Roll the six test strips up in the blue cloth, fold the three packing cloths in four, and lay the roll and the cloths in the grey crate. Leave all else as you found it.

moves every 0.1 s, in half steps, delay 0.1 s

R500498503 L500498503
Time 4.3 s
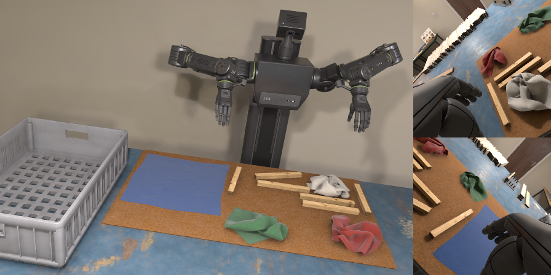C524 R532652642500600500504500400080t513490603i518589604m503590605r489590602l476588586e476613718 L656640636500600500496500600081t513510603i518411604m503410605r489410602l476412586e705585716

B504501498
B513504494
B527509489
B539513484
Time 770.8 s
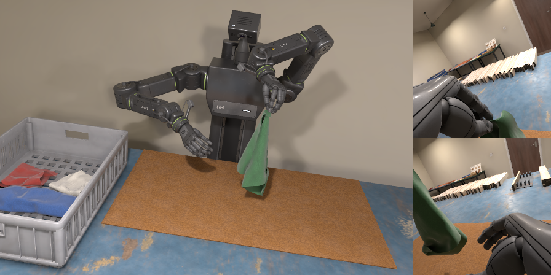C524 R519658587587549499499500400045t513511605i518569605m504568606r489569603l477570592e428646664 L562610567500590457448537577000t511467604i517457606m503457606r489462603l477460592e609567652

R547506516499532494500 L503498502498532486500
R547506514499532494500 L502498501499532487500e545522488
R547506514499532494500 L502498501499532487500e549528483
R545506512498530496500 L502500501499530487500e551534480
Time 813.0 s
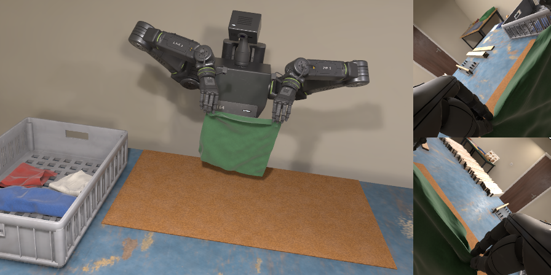C524 R516630600504599486526486404000t512533605i519543606m502540606r489538602l477539592e443584666 L573629595494599487541514590000t511467604i517457606m503457606r489462603l477460592e653595656

R494542459503500502500 L496542460504500498500
R494538457504500501500 L497538456
R495534455 L495536455
R495534452503500500500 L496534453501500498500
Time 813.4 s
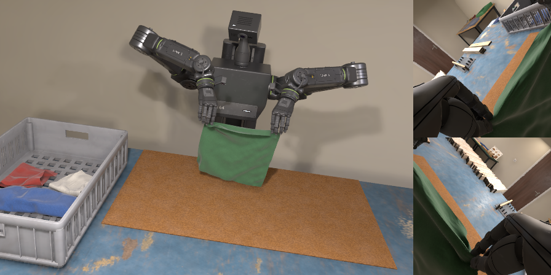C524 R516637593503599489526489404000t512533605i519543606m502540606r489538602l477539592e445587660 L573637588495599490541511590000t511467604i517457606m503457606r489462603l477460592e650596651

R495532452 L496534453
R495532452 L496532450501500498500
R495532452e519516469 L496532450
R496532450500500500500 L496530450
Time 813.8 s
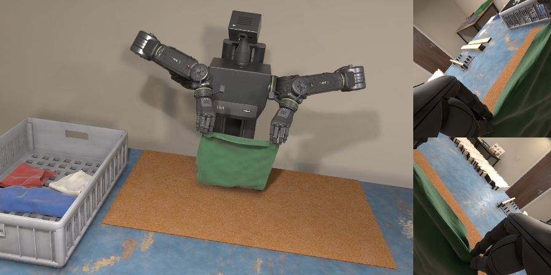C524 R515643584503600491526490404000t512533605i519543606m502540606r489538602l477539592e447591655 L572643580496600491542510590000t511467604i517457606m503457606r489462603l477460592e647598646

R496532450 L496532453500500500500
R495532452 L496532453e474510472
R496534453 L496532453e474510472
R495532455 L496532453e472512470
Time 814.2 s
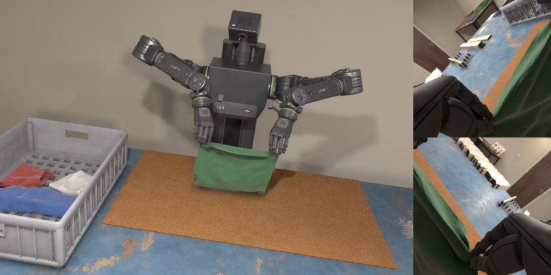C524 R515649575503600491526491404000t512533605i519543606m502540606r489538602l477539592e450594650 L571649571496600492542509591000t511467604i517457606m503457606r489462603l477460592e643600641

R495534455 L496534453e474516472
R495534455 L498536454
R496536453 L496536453
R496536453 L498534454
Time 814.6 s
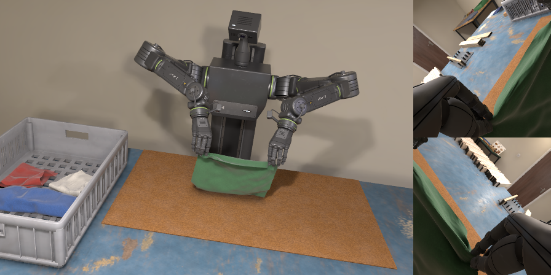C524 R514655567503600491526491404000t512533605i519543606m502540606r489538602l477539592e453598645 L571655562496600492542509591000t511467604i517457606m503457606r489462603l477460592e638603636

R495536455497500500500 L495534455497500500500
R496534458 L497534456
R496530460 L496532460
R495528465e525524479 L498528464
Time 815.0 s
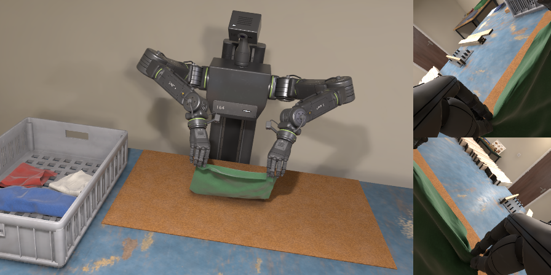C524 R513662558502600491527490404000t512533605i519543606m502540606r489538602l477539592e457604641 L570662554496600492542509590000t511467604i517457606m503457606r489462603l477460592e634607632

R497522473 L497522473
R498514482 L498514482
R499506492 L499506492
hold
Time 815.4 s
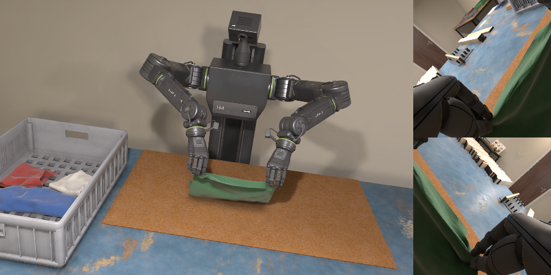C524 R513666553502600491527490404000t512533605i519543606m502540606r489538602l477539592e460607638 L569666548496600491542510590000t511467604i517457606m503457606r489462603l477460592e631610629

R499500502
hold
hold
hold
R498506506498498499500 L498502513497496500500
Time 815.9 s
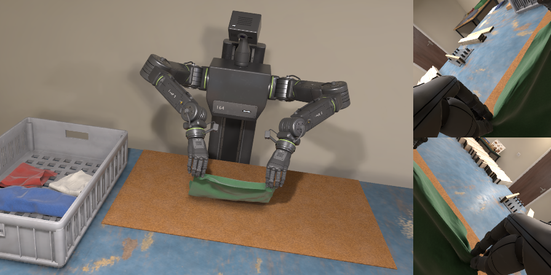C524 R513667552502599490527490404000t512533605i519543606m502540606r489538602l477539592e460607637 L569666548496600491542510590000t511467604i517457606m503457606r489462603l477460592e630611628

R497514508496494499500 L497504525496494502500e507488507
R494524513496492499500 L494508540495492504500
R493528517494490498500 L494508547495490504500
R491528523494490498500 L493510551496490502500
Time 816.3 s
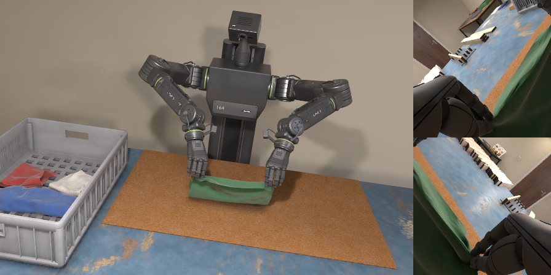C524 R512669553503599488530488405000t512533605i519543606m502540606r489538602l477539592e459608638 L569667552495599488538513592000t511467604i517457606m503457606r489462603l477460592e632609630

R492526529495488497500 L493508551494490501500
R493520534497488498500 L493510551497490500500
R493516537497490498500 L495510553497492500500
R494512540496492499500 L495512553497492500500
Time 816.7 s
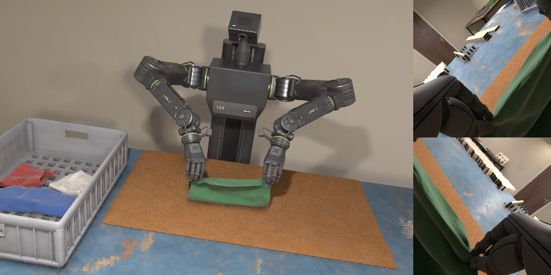C524 R511674557505599486536485408000t512533605i519543606m502540606r489538602l477539592e454610640 L568669560495599485532515593000t511467604i517457606m503457606r489462603l477460592e636608632

R494514540494492498500 L493512551496494502500e513504506
R495514538494492498500 L494516550494494501500e511506505
R495518538495492497500 L494518550494494501500e512512504
R496518537495494497500 L495524548494494501500e510516503
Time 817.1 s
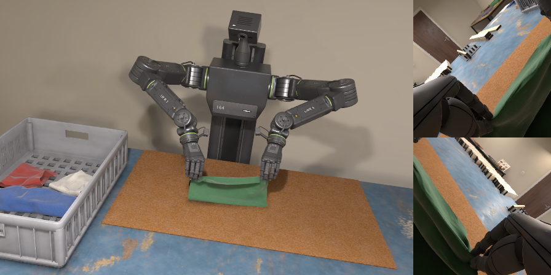C524 R510676564507598483540481410000t512533605i519543606m502540606r489538602l477539592e448612643 L567672568495598482528518594000t511467604i517457606m503457606r489462603l477460592e638609634

R496520537495494497500 L495524545493494503500
R497522535495496497500 L496526544493494503500
R496522534494496498500 L496528544494494501500
R496524534492496497500 L496530544494496501500
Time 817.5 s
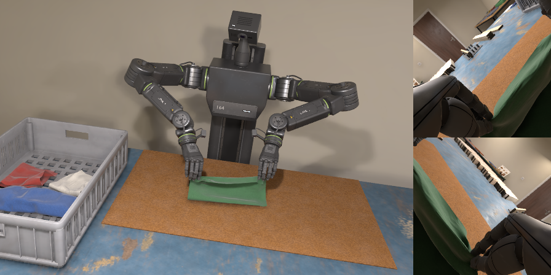C524 R510680569510597480542478412000t512533605i519543606m502540606r489538602l477539592e443616646 L566676576494597478524522594000t511467604i517457606m503457606r489462603l477460592e641612634

R497524532492494497500 L494532543494496501500
R497526532493494495500 L496534541493496503500
R498526530493496495500 L497536539493496503500
R499524529495496497500 L497534535493496503500
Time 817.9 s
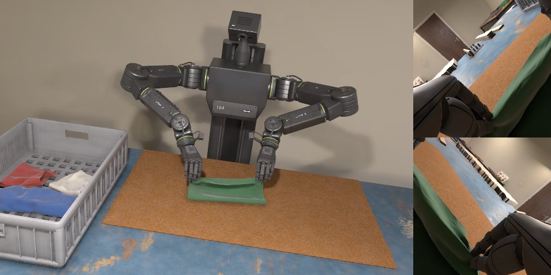C524 R509684574512596476544473415000t512533605i519543606m502540606r489538602l477539592e438622649 L565682583494596474521526594000t511467604i517457606m503457606r489462603l477460592e642617634

R497520525494496498500 L499532533494496501500e496522492
R498516520 L499526526494498501500
R498512516497498498500 L499520522494498501500
R500508510
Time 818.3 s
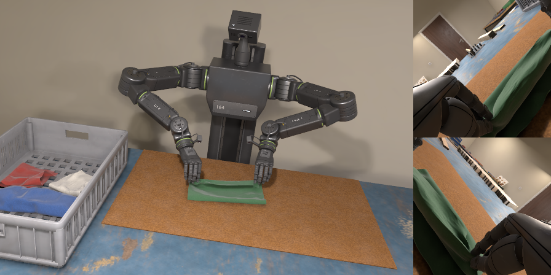C524 R509688578514595473546470416000t512533605i519543606m502540606r489538602l477539592e435627652 L565687588494595471520530593000t511467604i517457606m503457606r489462603l477460592e641621633

hold
L500500503
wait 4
R502498501
hold
hold
hold
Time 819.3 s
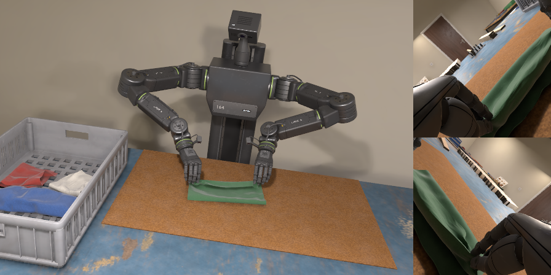C524 R509689579515595473545469416000t512533605i519543606m502540606r489538602l477539592e435628652 L565688589493595470519531593000t511467604i517457606m503457606r489462603l477460592e641623633

R500502503494502498500 L499502502494498501500
R502504504491504496500 L499506502490496500500
R503508507486506492500 L497508500484496501500
R503508507484506491500 L497510500483496503500
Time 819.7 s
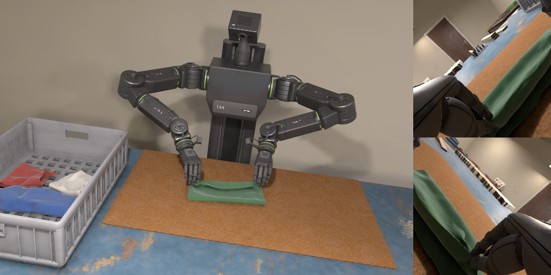C524 R509689579515594470544466417000t512533605i519543606m502540606r489538602l477539592e434630653 L565689588494594466518534592000t511467604i517457606m503457606r489462603l477460592e641624632

R504510508484506491500 L497510500480494503500
R503510507483506493500 L497510500480494503500
R504510508483506493500 L497510500480494503500
R503510507481506492500 L496508499482496504500
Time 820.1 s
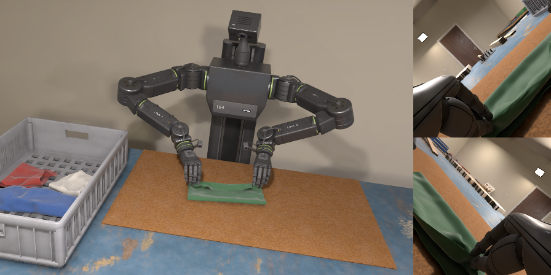C524 R510691580518590460539456419000t512533605i519542606m502540606r489538602l477539592e432638655 L564691588493590456514544589000t511467604i517457606m503457606r489462603l477460592e640629631

R503508507484506491500e500536510 L496508502485496504500
R501506506487504494500e499526509 L496506502487496501500
hold
hold
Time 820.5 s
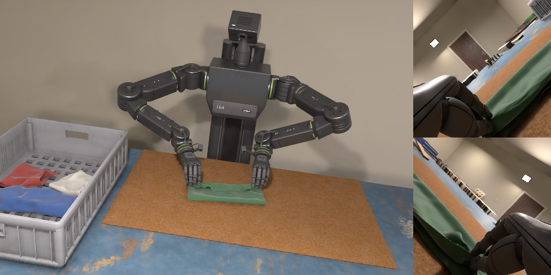C524 R510692580521585452534448422000t512533605i519542606m502540606r489538602l477539592e432645658 L563692588493585448511552585000t511467604i517457606m503457606r489462603l477460592e638633630

L502498501499500502500
hold
hold
hold
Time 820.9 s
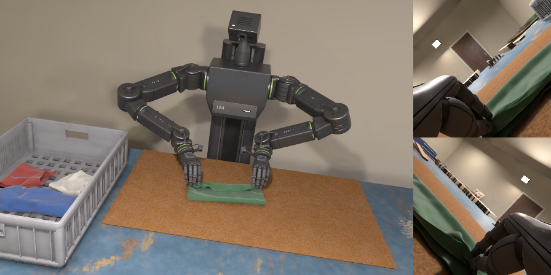C524 R510692580521585452534447422000t512533605i519542606m502540606r489538602l477539592e432646658 L564692587493585448511553584000t511467604i517457606m503457606r489462603l477460592e638634630

R500498503t503522490i497486494m502493496r500501500l500501500 L500498503t504479491i499514494m501507496r500499500l500499500
R499496504t502510495i499497498m501502498r500508501l498507501 L499496504t503491496i500503498m500498498r499490501l498492501
R499494504t500491500i500514501m501516500r498521502l498519502 L501494506t502509500i501487500m500488500r498478502l498482501e500506503
R499494504t499480500i498523500m500524500r499523501l500524500 L501494506t502519500i500480500m500480499r499473501l499477500e507508505
R499494504t500477501i499519500m501519500r500520499 L501494506t501522501i500481499r501483499l502480499e510522510
